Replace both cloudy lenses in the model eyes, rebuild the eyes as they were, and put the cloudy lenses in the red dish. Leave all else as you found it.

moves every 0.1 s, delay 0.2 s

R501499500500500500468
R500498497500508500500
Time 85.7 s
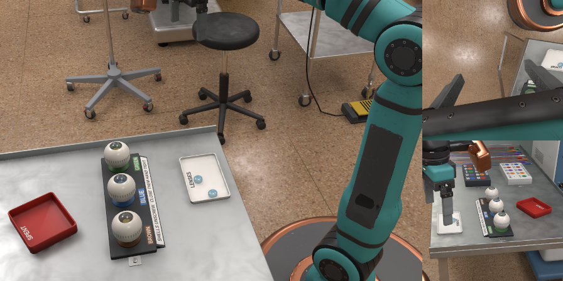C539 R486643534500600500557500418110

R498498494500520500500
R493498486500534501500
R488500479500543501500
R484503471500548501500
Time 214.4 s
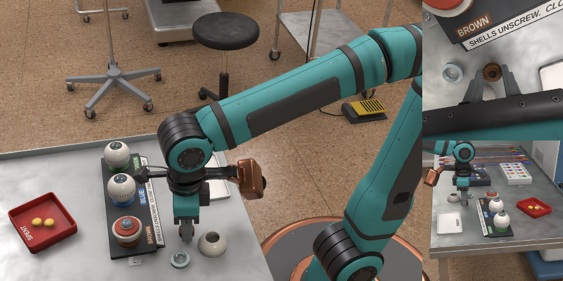C539 R489697419500600500494500600031

R457461492500501500500
R448464490
R444470489
R446478490500501501500
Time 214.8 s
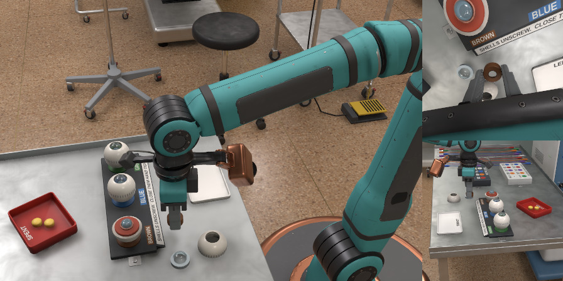C539 R481686418500600500494500600031

R459492492
R475504495
R490508498
hold
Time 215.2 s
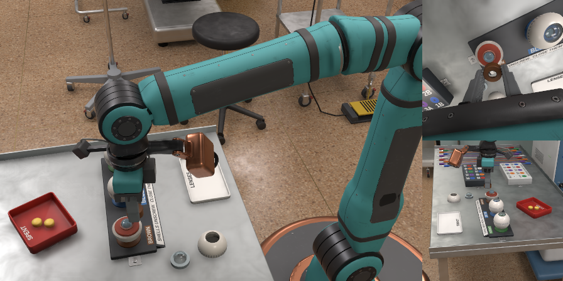C539 R462678414500600500496500600031

hold
hold
R500508500
R500515499
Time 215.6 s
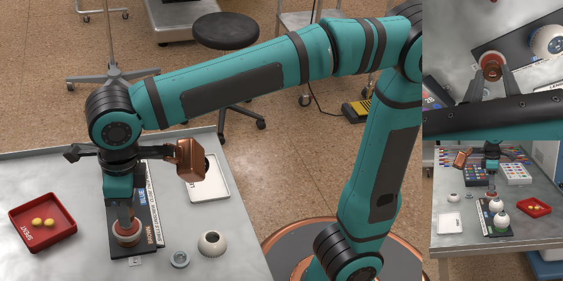C539 R460680414500600500496500600031

R501516500
R501510500
R501504500
R501501500500500500513
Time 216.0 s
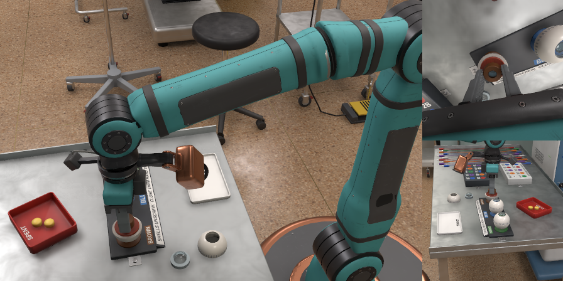C539 R460684413500600500496500600031

hold
hold
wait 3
R501490500
R503482499500500500505
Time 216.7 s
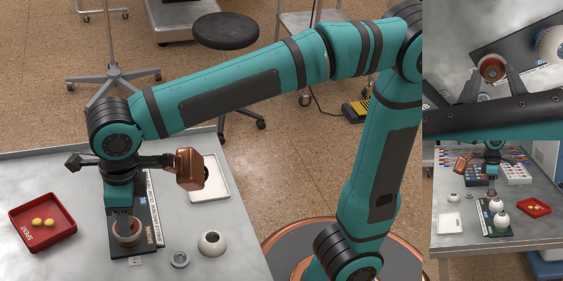C539 R460685413500600500496500600044

R515479494500498500500
R529485488500496500500
R544496481500493500500
R552506477500491500500
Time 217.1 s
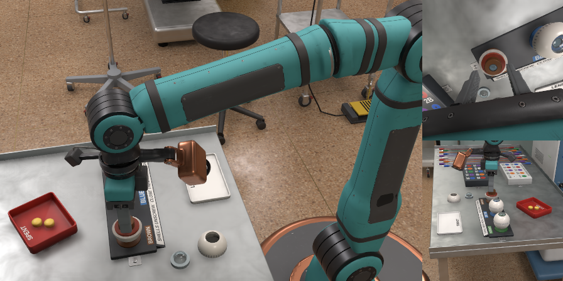C539 R462680412500600500494500600049

R553515476500490500500
R549521478500491500500
R536523484499493500500
R522521491
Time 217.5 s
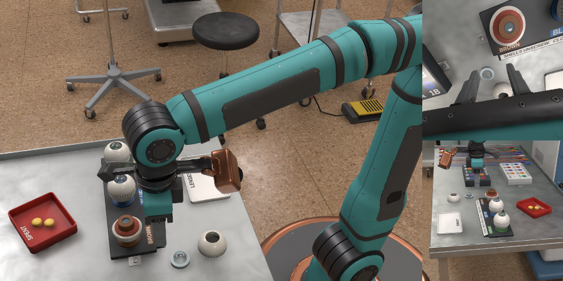C539 R479683405499600501484499599049

R509513496499498499500
hold
R501501500
R501499501500500500500
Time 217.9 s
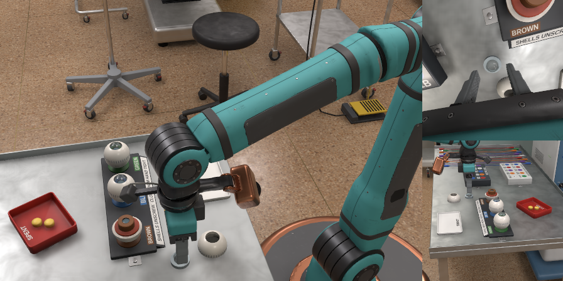C539 R486690402500600500480500598049

R501499501
R501500500
R501507500
R501515500
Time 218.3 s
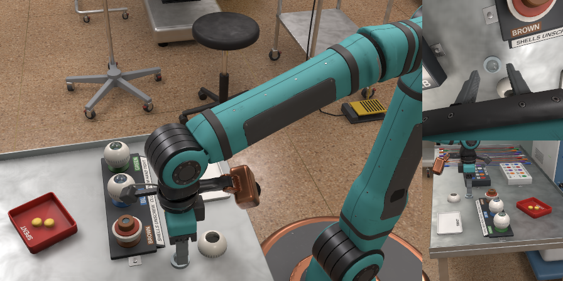C539 R486690402500600500479500598049

R501520501
R501520501
R501513501
R501507500
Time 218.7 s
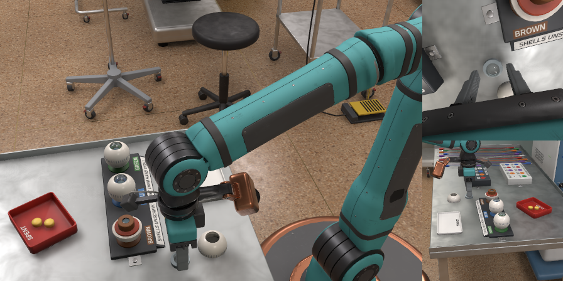C539 R486696402500600500479500598049

hold
hold
hold
R500499501500500500484
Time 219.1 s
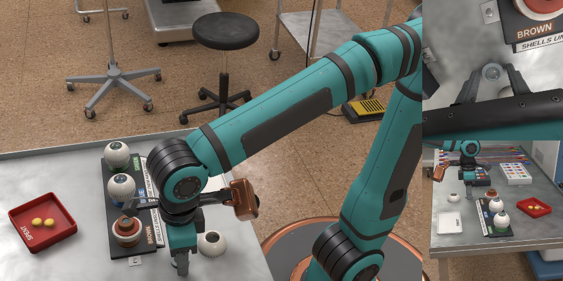C539 R487698402500600500479500598049

hold
hold
R501499500
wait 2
R501490500
R499480501
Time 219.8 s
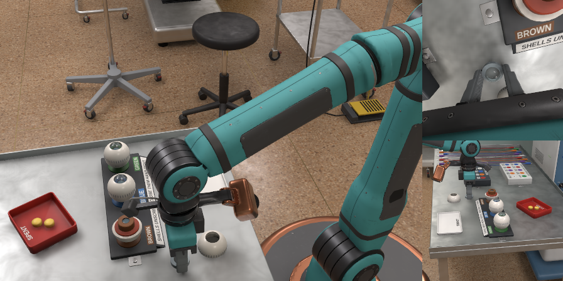C539 R486698402500600500479500598036

R488468506500503500500
R475462512500505500500
R461461519500508500500
R453463523500509500500
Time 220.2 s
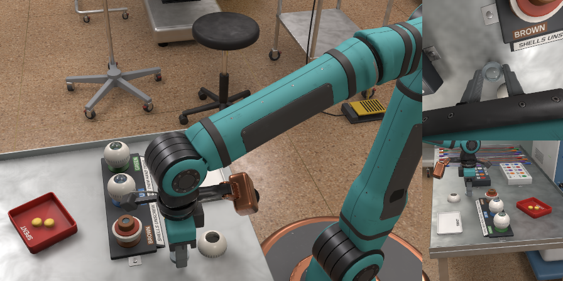C539 R484691403500600500481500598036

R449469525500509501500
R450476524501509501500
R462491518
R477503511501504501500
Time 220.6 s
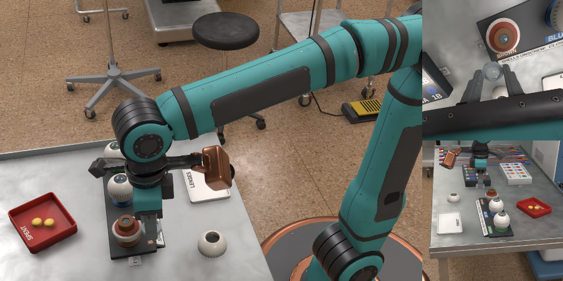C539 R468679410501600499491501600036

R491508505500502501500
hold
hold
hold
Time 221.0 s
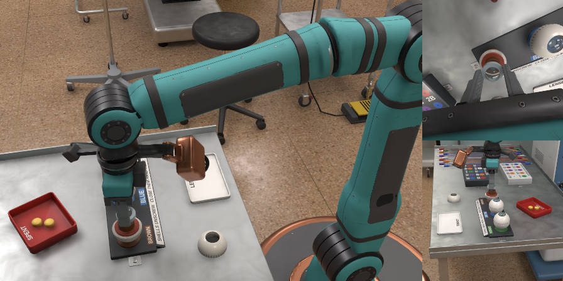C539 R460679413500600500496500600036

hold
R500505500
R500510500
R501511500
R501507500
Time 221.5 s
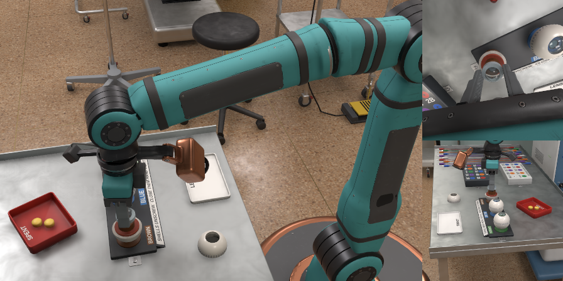C539 R460681414500600500496500600036

R502503500
R501500500500500500513
hold
R501499500
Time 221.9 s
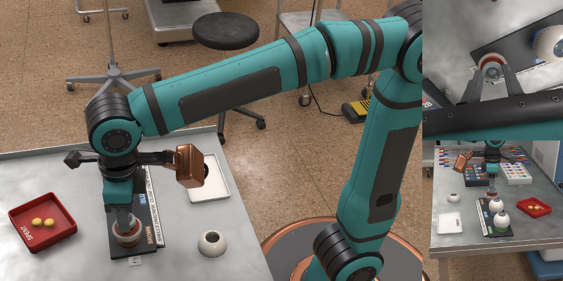C539 R460683413500600500496500600037

hold
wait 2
R501490500
R503481500500500500522
R513472499500499500500
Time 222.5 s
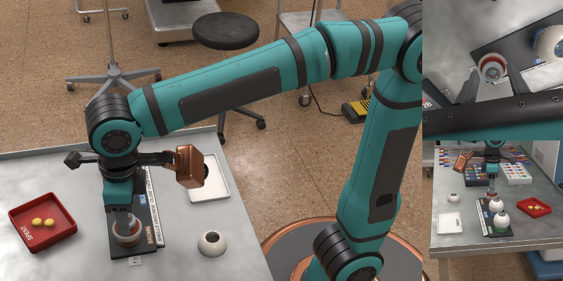C539 R460684413500600500496500600049

R527471499500498500500
R546481497500496500500
R560494497500495500500
R567510496500494500500
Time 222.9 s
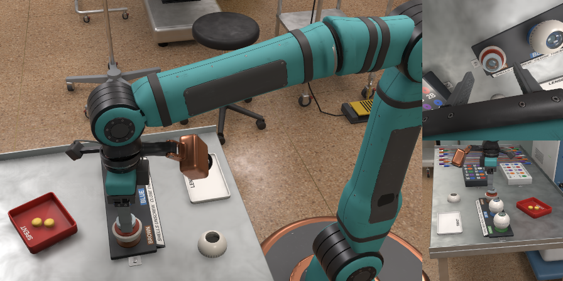C539 R465675413500600500495500600071

R568519496500493500500
R565526496500493500500
R560530496500493499500
R545529498500495499500
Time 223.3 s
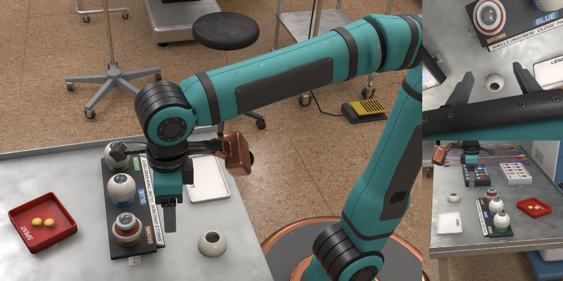C539 R484677412499600500489500599071

R528526499
R513516500499498500500
R505508500
hold
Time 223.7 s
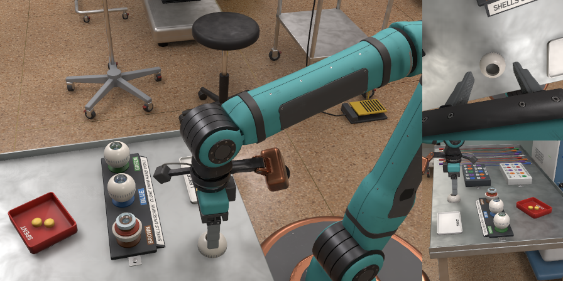C539 R501688411500600501482499598071

hold
hold
R500507501
R500515501
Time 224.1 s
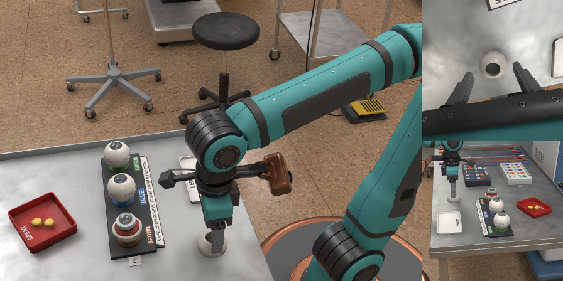C539 R502690411500600500481500598071

R500521500
R501520500
R501513500
R501507501
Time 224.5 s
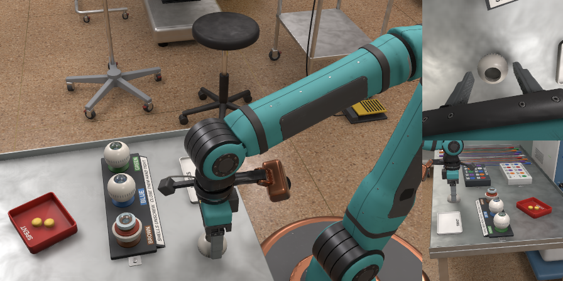C539 R502696411500600500481500598071

R501502501
hold
hold
R501499500500500500477
